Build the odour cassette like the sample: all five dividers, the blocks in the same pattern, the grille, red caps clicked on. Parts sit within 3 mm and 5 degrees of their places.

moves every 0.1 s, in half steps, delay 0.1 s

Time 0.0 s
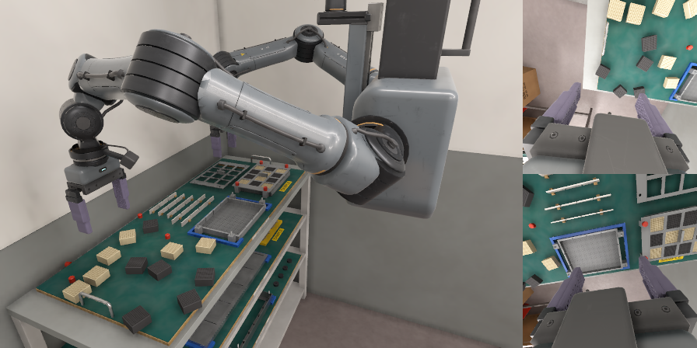C524 R465607529500600500542500591094e536522545 L412597405500600500541500591094e468518358

hold
L500500500500500503500
L499500501501500507500
L496500501503500516500
L494500500506500524500
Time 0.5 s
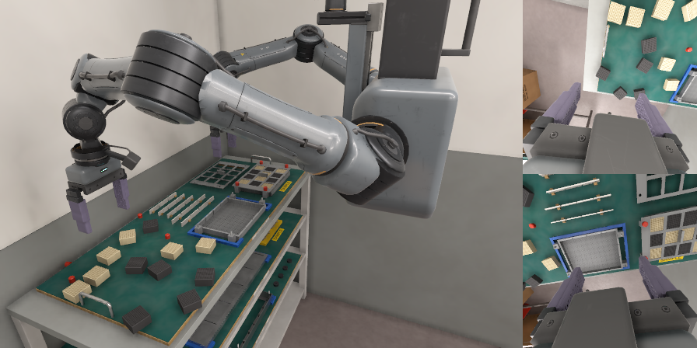C524 R465607529500600500542500591094e536522545 L412597406494600501541502591094e469519354

L492498499507500532500
L491498502508500536500
L490498504509500537500
L491496502508500536500
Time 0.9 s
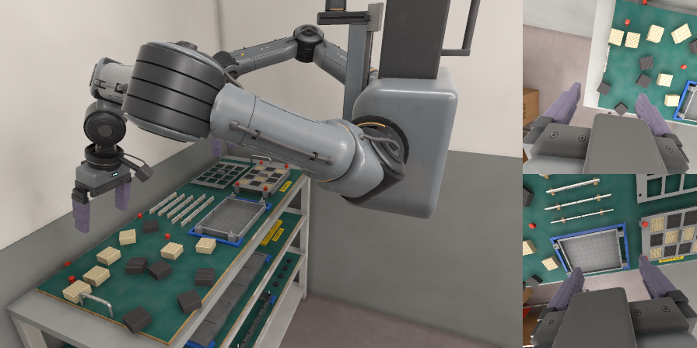C524 R465607529500600500542500591094e536522545 L410597406471596506540507591094e473521345

L494496502507500529500
L497496503504500520500e506522473
L497498500501500510500
hold
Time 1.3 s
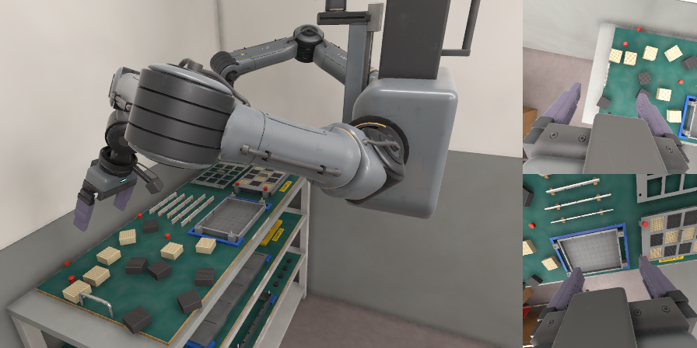C524 R465607529500600500542500591094e536522545 L409596406454588509539511592094e475525336

hold
hold
hold
Le493520493
Le488534492
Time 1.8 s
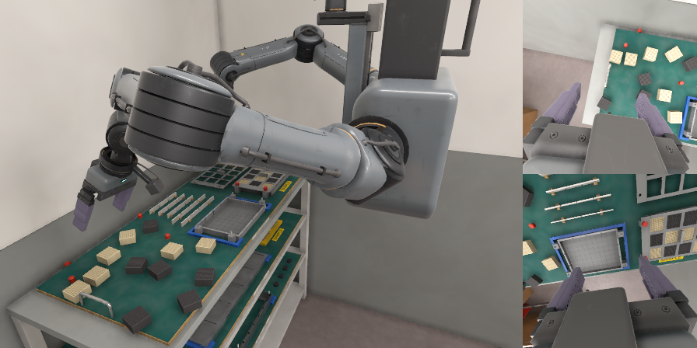C524 R465607529500600500542500591094e536522545 L409596406453588509539511592094e475527335

L500502500500500500500e486542491
Le488538495
Le490534495
Le490530498
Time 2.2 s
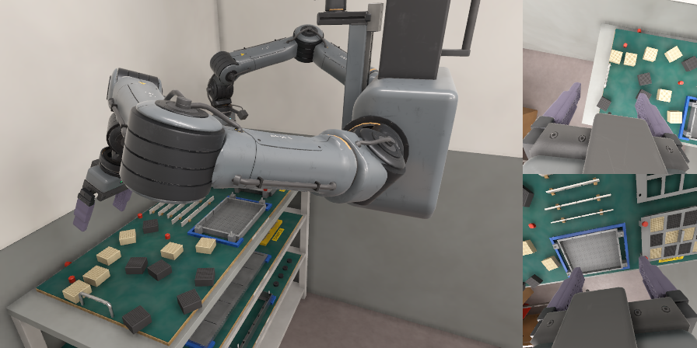C524 R465607529500600500542500591094e536522545 L409596406453588510539511592094e472535334

Le490532498
hold
hold
L500500500
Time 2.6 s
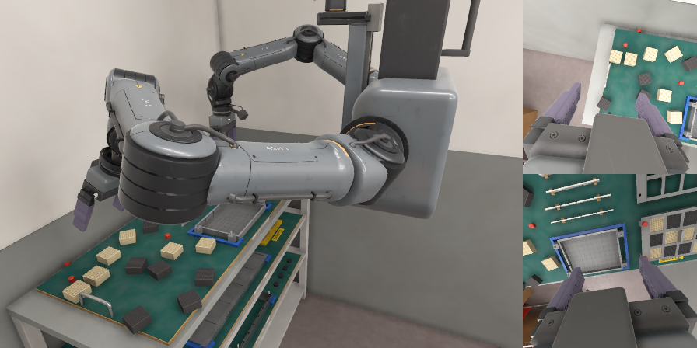C524 R465607529500600500542500591094e536522545 L409596406453588509539511592094e471539334

hold
L500500500
hold
L501500499499500496500
L503502500499500490500
L503502500497500481500e493480519
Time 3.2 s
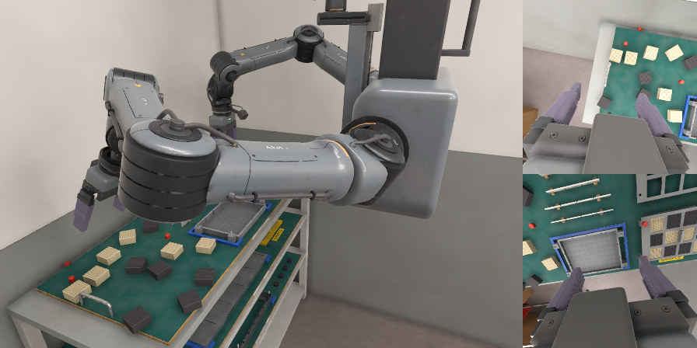C524 R465607529500600500542500591094e536522545 L409597406456590509539510592094e470539335

L506504498495500473500e491466532
L507502499492500467500e490456543
L510502499492500464500e490450555
L510502499492500464500e492450560
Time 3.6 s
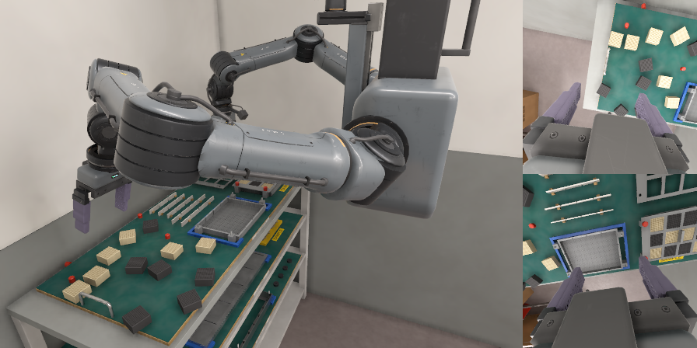C524 R465607529500600500542500591094e536522545 L411597406475597505541506591094e469533341

L509502498492500467500e492456563
L506500498494500476500e494468553
L504498499497500481500
Le497490521
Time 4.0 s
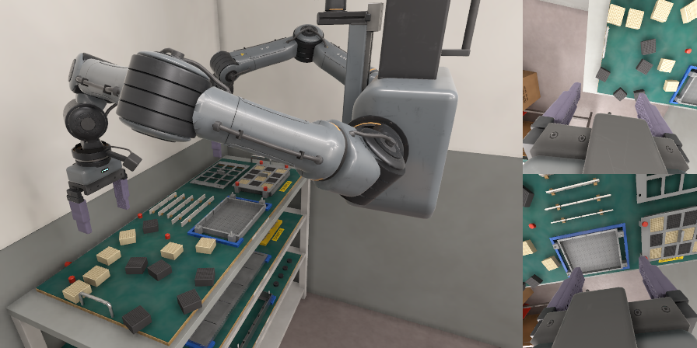C524 R465607529500600500542500591094e536522545 L412597405497600501542501591094e467523354

hold
hold
hold
hold
B501493500
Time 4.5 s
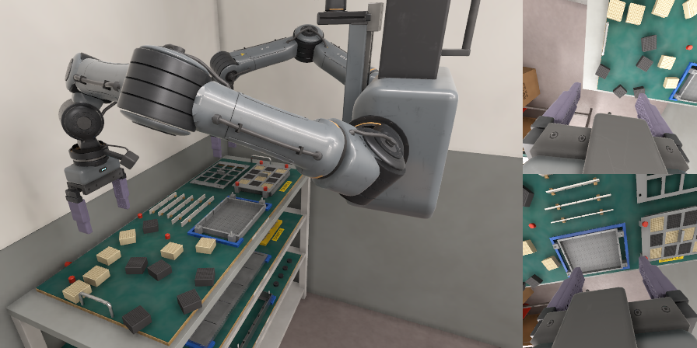C524 R465607529500600500542500591094e536522545 L412597405500600500542500591094e467522356

B503479500
B505468500
B505467499
B503477499
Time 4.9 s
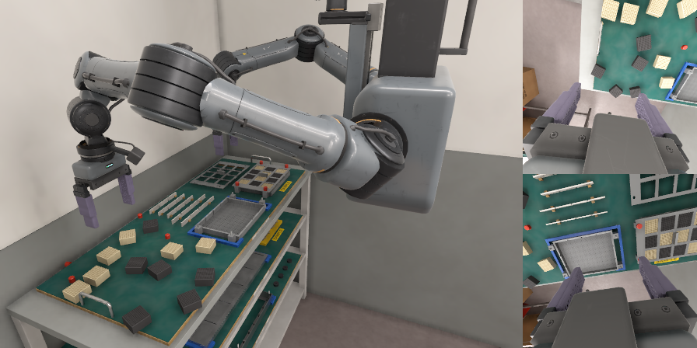C524 R468607539500600500542500591094e539522556 L415597415500600501542500591094e470522367

B501492498
B500501493
B500502483
B500501472
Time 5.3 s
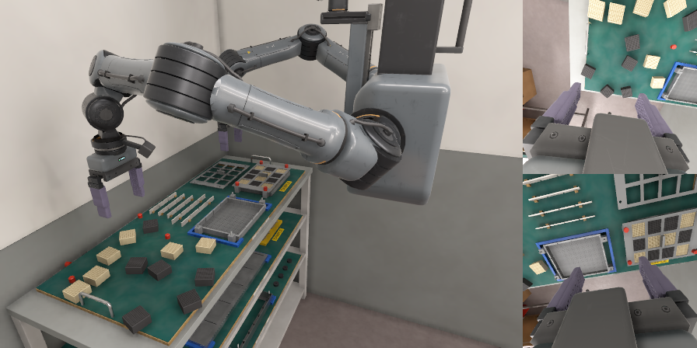C524 R470607543500600499543501590094e543521559 L416597420500600500543500590094e469522372

B500500463
B500500455
B500500447
B500500440
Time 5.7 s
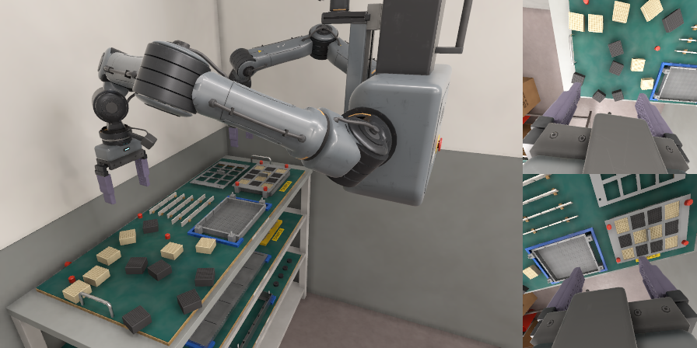C524 R483607556500600500554500584094e559522562 L414597441500600500554500584094e460522387

B500499434
B500499429
B500500425
B500500422
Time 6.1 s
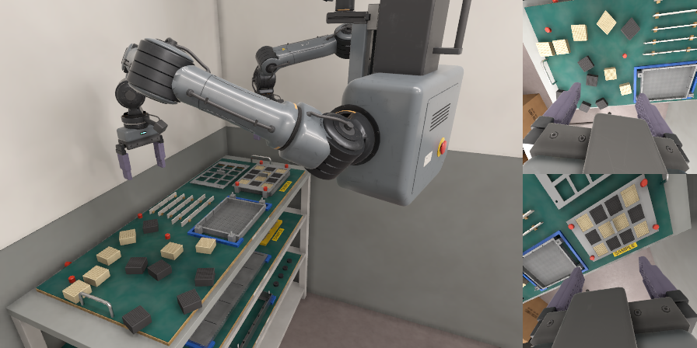C524 R509607574500600500570500571094e585522564 L417597476500600500570500571094e450522415

B500500422
B500500422
B500500422
B500500425
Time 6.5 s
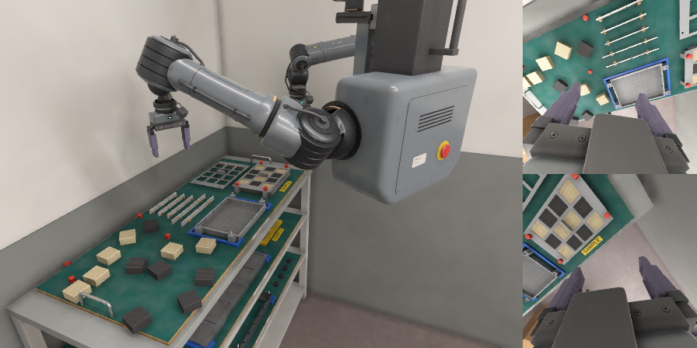C524 R542607587500600500585501552094e613522559 L429597513500600500585500552094e447522446

B500500429
B500500433
B500500439
B500500446
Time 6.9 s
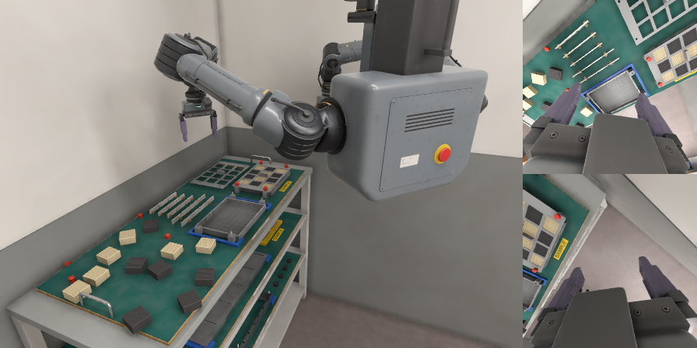C524 R570607591499600500594501535094e631522552 L445597541500600500594500535094e449522468

B500500454
B500500462
B500500471
B500500480
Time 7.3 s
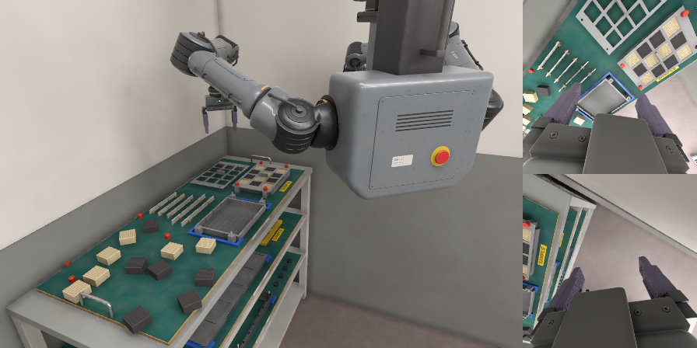C524 R591607591499600500598501520094e646522543 L461597559500600500598500521094e454522486

B500500490
hold
hold
B500500500
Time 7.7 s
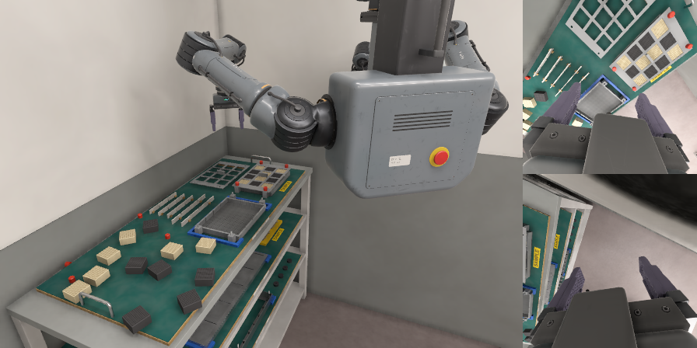C524 R597607590500600500599500517094e650522540 L465597563500600500599500517094e455522491

R500492500e500492500 L500492500e500492500
R500480500e500480500 L500480500e500480500
R500468500e500468500 L500468500e501468501
R500458500e501460499 L500458500e501460501
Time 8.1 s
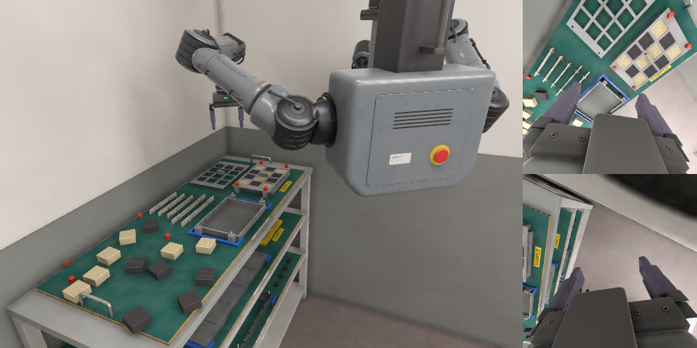C524 R597604590500600500599500517094e650517540 L465594563500600500599500517094e455518491

R500448500e500454497 L500450500e503456500
R501452501e499458499 L501454501e501458501
R499460501e500462500 L500460500e501460501
R500462500e500462500 L500462500e501460501
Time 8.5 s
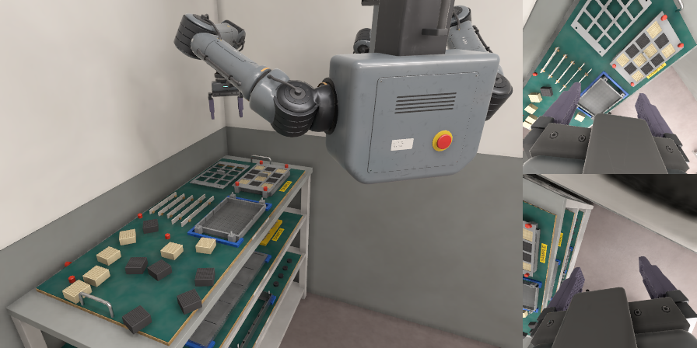C524 R597594590500600500599500517094e650508539 L465584564500600500599500517094e456509491

R500460500e500460500 L500460500e501462501
R500464500e500462500 L500462500e499462501
R500464500e500462500 L500464500e499462501
R500462500e500462500 L500462500e500462500
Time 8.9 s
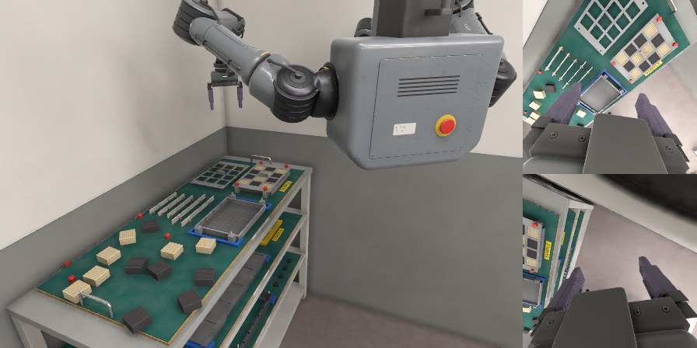C524 R597585590500600500599500517094e650499539 L465575564500600500599500517094e456500491

R500462500e500462500 L500462500e500462500
R500460500e500460500 L500460500e500460500
R500460500e500460500 L500462500e500460500
R500460500e500460500 L500462500e501460501
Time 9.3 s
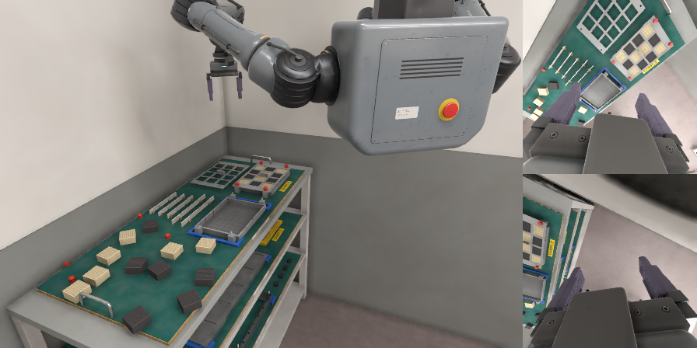C524 R597578590500600500599500517094e650493539 L465568564500600500599500517094e456493491

R500464500e500462500 L500462500e500462500
R500470500e501466501 L500468500e499466501
R500482500e501474504 L500482500e497474503
hold
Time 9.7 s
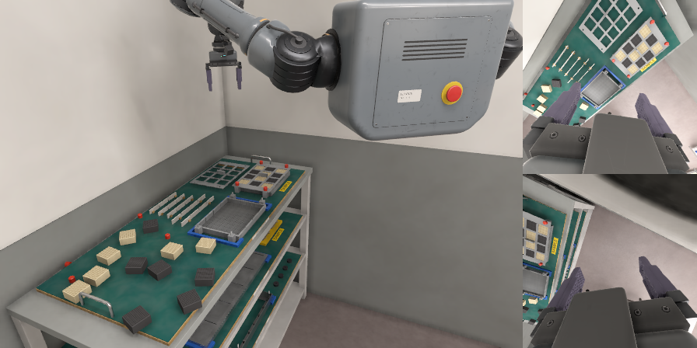C524 R597569590500600500599500517094e650483540 L465559564500600500599500517094e455484491

R500500500
hold
hold
hold
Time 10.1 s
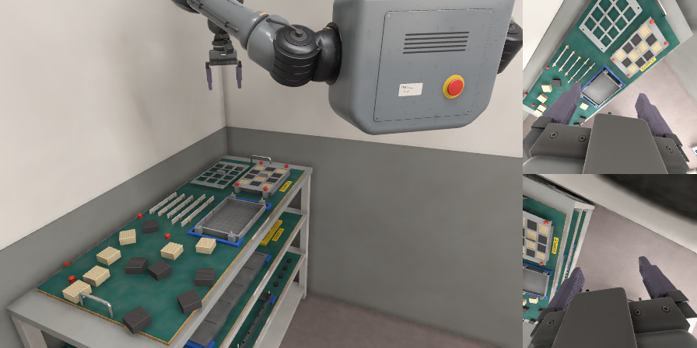C524 R597569590500600500599500517094e650483540 L465559564500600500599500517094e455484491

L497500503515500508460e485490471
L494504505529500514460
L494504502535502515460e461504441
L495502507536502514500
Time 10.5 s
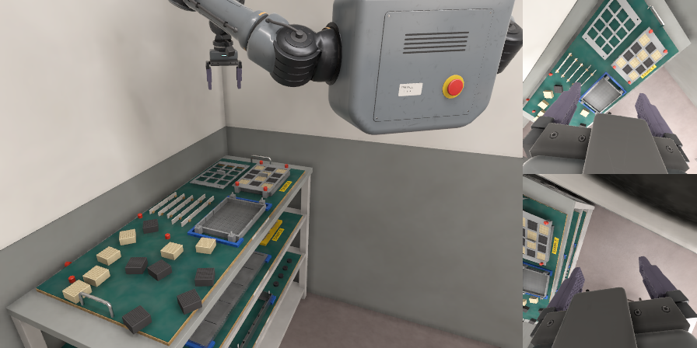C524 R597569590500600500599500517094e650483540 L464559564494599511598504517094e452483485

L495502507535502515460
L495502507536500516460
L497500505536500516469
L496500504535502515500e468540461
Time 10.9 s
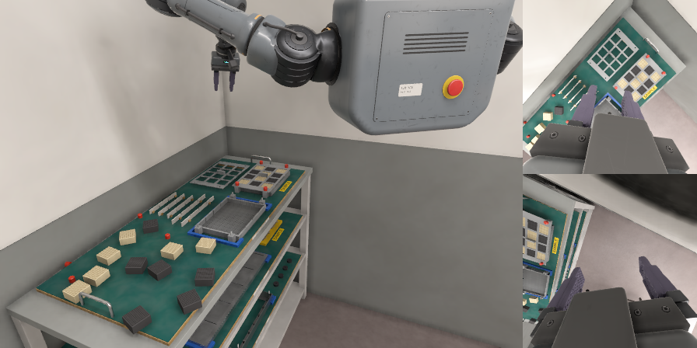C524 R597569590500600500599500517094e650483540 L463560566482590540598511518030e442488472

L494500505535502515500
L493506501533502516500e471552467
L487534485516506515500
L476568467499508514500e477560475
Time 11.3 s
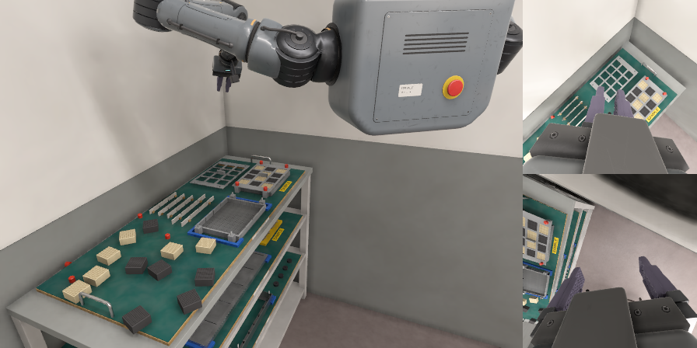C524 R597569590500600500599500517094e650483540 L462560566474576560596517520020e438496467

L471588459491510514500
L470596451484510512500
L470596451480512510500e487546474
L470598451478512509500e489548478
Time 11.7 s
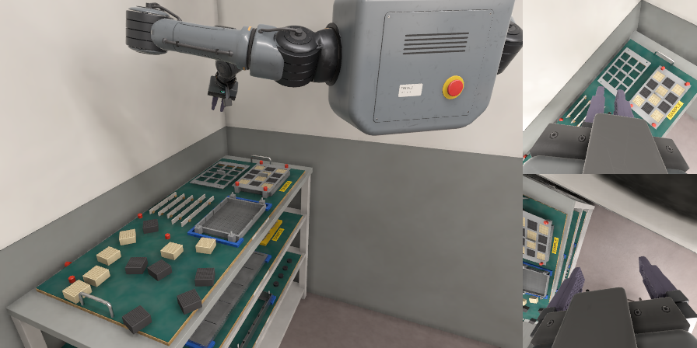C524 R597569590500600500599500517094e650483540 L457578558470577557595528512020e433508461

L471598449474512507500e493544480
L471598449473514503500e495530483
L472598447470514500500
L473592449469514495500
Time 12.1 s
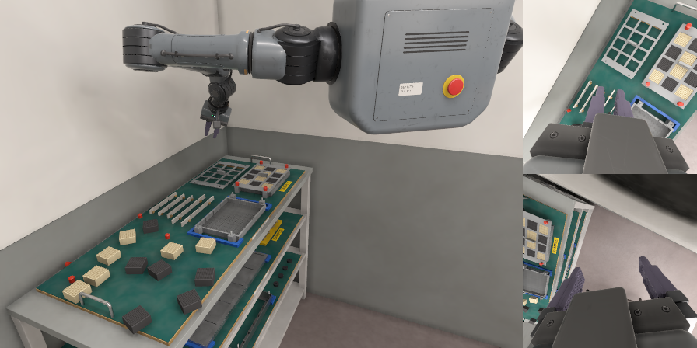C524 R597569590500600500599500517094e650483540 L449603545472586543594533495020e431518456

L480576459472512493500
L485558468476510491500e498516507
L489548472479508492500
L489548472479508492500
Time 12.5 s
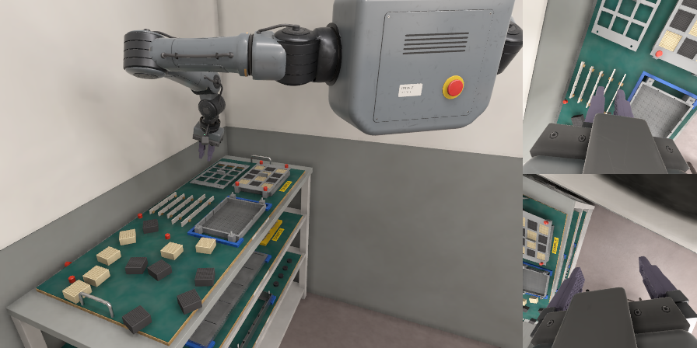C524 R597569590500600500599500517094e650483540 L445617537479594528594527481020e431520457

L490548474481508490500
L489548472482508489500
L487548474482508489500
L487550474482510489500
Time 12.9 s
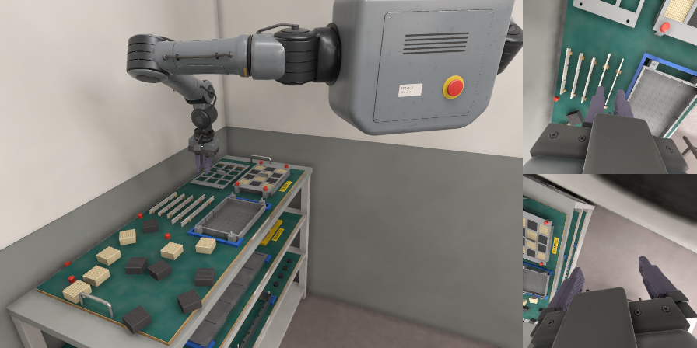C524 R597569590500600500599500517094e650483540 L442630530489598513595515471020e432523461

L485566465484512488500
L480584456484514488500
L482584462489514491500
L487570479496510496500e506538510
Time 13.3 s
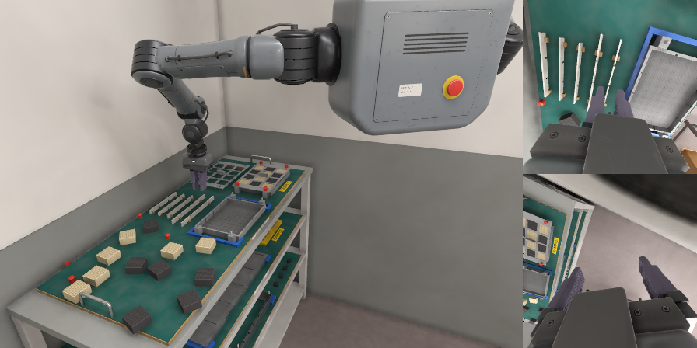C524 R597569590500600500599500517094e650483540 L439646522498600501592502461020e434528466

L492548488499504499500e505532509
L498528494e504518507
R500500500 L500512503
hold
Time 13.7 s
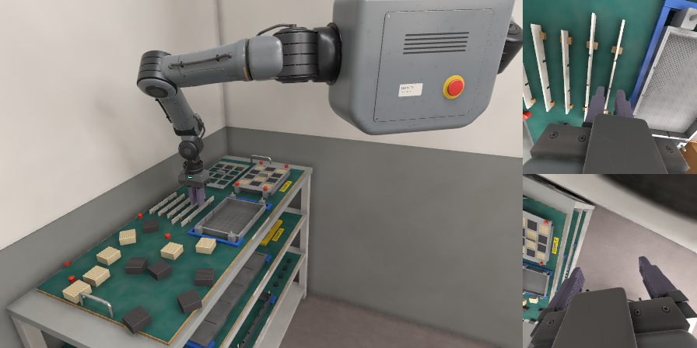C524 R597569590500600500599500517094e650483540 L437655520500600500591500458020e435533468

hold
hold
L500506500
L500514500
L501522499
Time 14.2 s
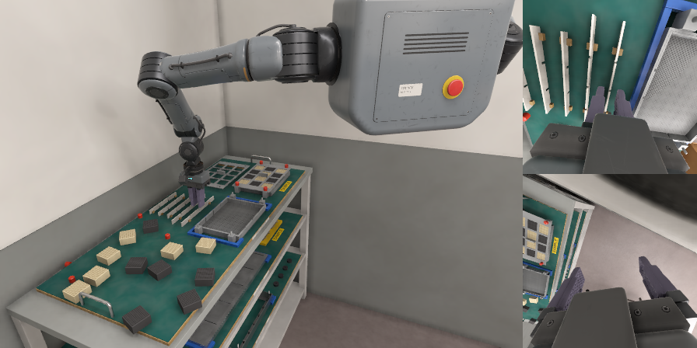C524 R597569590500600500599500517094e650483540 L437656521500600500591500458020e435533468

L501526499499498499500
L500520500
L499512501500500500500
L499506501
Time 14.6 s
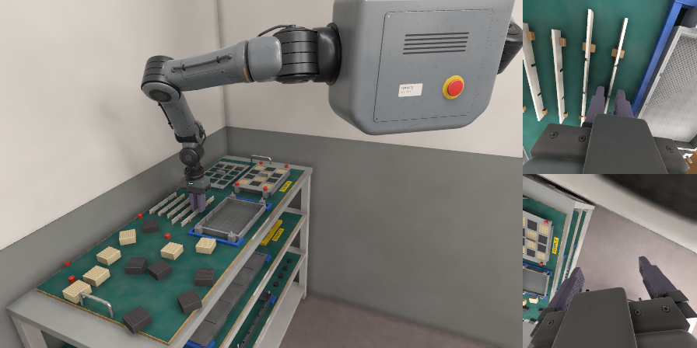C524 R597569590500600500599500517094e650483540 L438661520500600500591499459020e436536470

L500502500
hold
L500500500500500500480
hold
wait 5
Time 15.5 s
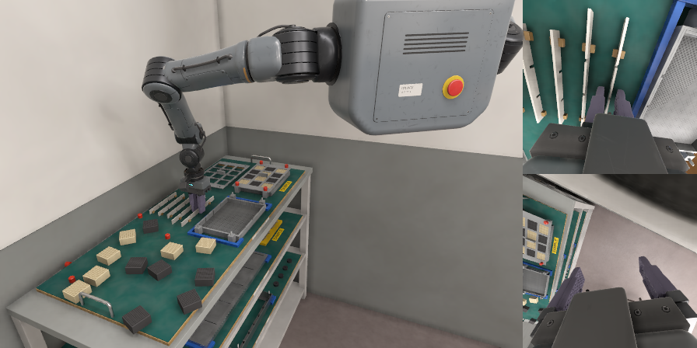C524 R597569590500600500599500517094e650483540 L438661520500600500591500459020e436536471

hold
hold
hold
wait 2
L500488500
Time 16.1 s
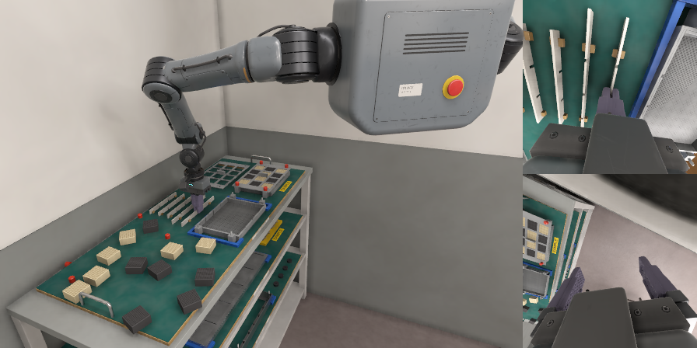C524 R597569590500600500599500517094e650483540 L438661520500600500591500459002e436536471

L501476499
L506460498
L513450494
L532456485499500501500
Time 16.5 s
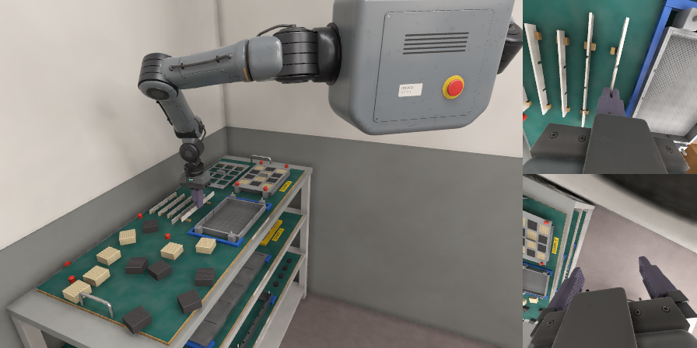C524 R597569590500600500599500517094e650483540 L439655520500600500591500459002e435534468

L553470475
L571486466497500500500
L580498461497500500500e499498496
L577504464e502502506
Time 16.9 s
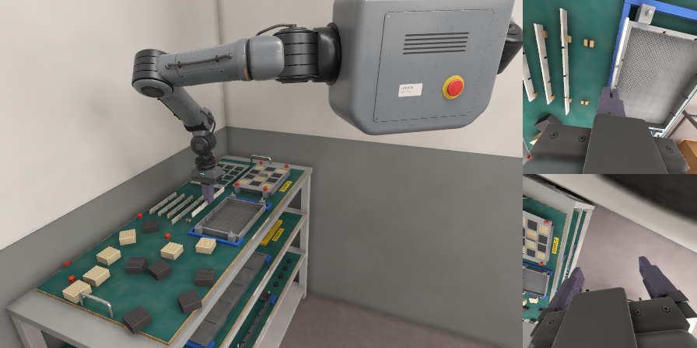C524 R597569590500600500599500517094e650483540 L451649514499600499591500459002e433531462

L564510470499502501500
L541518480
L520522490499500499500
L507520496
